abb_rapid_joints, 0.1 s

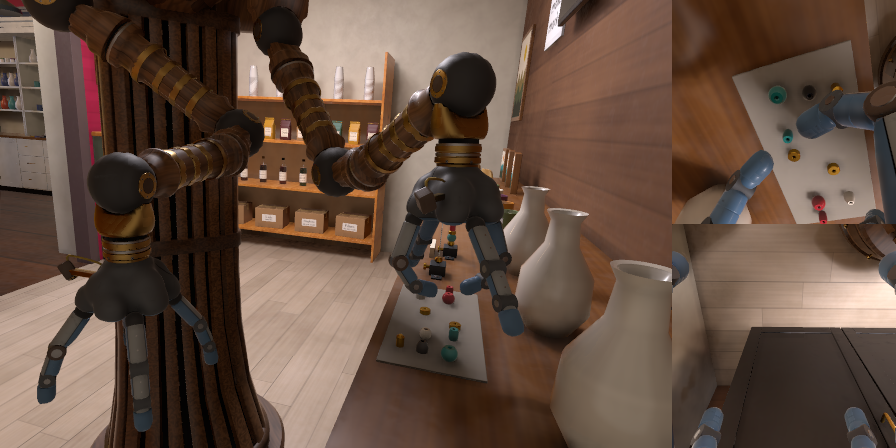R joints -70 57 107 106 127 85 47, 572 -165 902, 0 0 -100, 0 100 0, 195, tips 0 -110 179, 109 0 179, 0 109 179, -109 0 179. L joints 5 38 -10 81 7 -114 78, 796 226 1048, 7 0 -100, -31 -95 -2, 35, tips 0 28 163, 146 0 157, 0 -27 163, -140 0 163. Torso joints 522. Base. Camera 1189 -190 1273, -84 49 -23, 49 87 5
T_ROB_R: MoveAbsJ [-69.6,56.7,106.7,106.2,126.6,85.3,46.9], vmax, fine, tool0;
T_ROB_R: g_MoveTo 195.4;
T_ROB_R: Set_thumb [0.0,-109.6,178.9];
T_ROB_R: Set_index [109.4,0.0,179.0];
T_ROB_R: Set_middle [0.0,109.4,179.0];
T_ROB_R: Set_ring [-109.4,0.0,179.0];
T_ROB_L: MoveAbsJ [5.4,38.4,-10.5,80.6,6.8,-114.2,78.2], vmax, fine, tool0;
T_ROB_L: g_MoveTo 35.4;
T_ROB_L: Set_thumb [0.0,27.7,162.6];
T_ROB_L: Set_index [145.9,0.0,157.5];
T_ROB_L: Set_middle [0.0,-27.3,162.7];
T_ROB_L: Set_ring [-139.9,0.0,162.8];
Set_torso [521.8];
Set_base [0.0,0.0,0.0];

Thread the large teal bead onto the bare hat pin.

T_ROB_L: MoveAbsJ [4.4,40.9,-9.5,75.4,6.8,-115.3,81.0], vmax, fine, tool0;
T_ROB_L: g_MoveTo 35.7;
T_ROB_L: Set_thumb [0.0,27.6,162.6];
T_ROB_L: Set_middle [0.0,-26.8,162.9];
T_ROB_L: Set_ring [-145.5,0.0,157.2];
Set_base [0.0,-0.1,0.0];
